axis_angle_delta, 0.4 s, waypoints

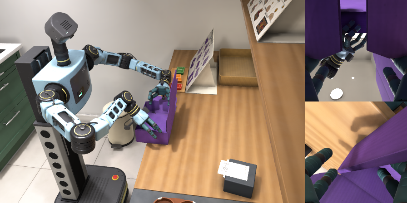R 504 -122 933, 64 -8 -77, -47 75 -47, 68, tips 18 -42 131, 19 42 131, -19 43 132, -19 -39 131. L 493 102 959, -2 -100 -10, 100 -2 1, 85, tips 18 51 132, 19 -50 132, -19 -53 132, -19 53 132. Base. Camera 736 -1126 1838, -18 80 -58, 98 18 -6

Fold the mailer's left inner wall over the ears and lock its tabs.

right position: -0.3 -0.1 -0.6; rotation: 0.47 0.61 -0.63 19.7; gripper: 6.8; thumb: 0.0 0.0 0.0; index: 0.0 0.1 0.0; middle: 0.0 0.0 0.0; ring: 0.0 -0.3 0.0
left position: 0.0 -0.1 -0.1; rotation: -1.00 -0.06 0.04 0.6; gripper: 9.0; thumb: 0.0 0.1 0.0; index: 0.0 -0.3 0.0; middle: 0.0 0.0 0.0; ring: 0.0 0.0 0.0
base: 0.0 0.0 0.0
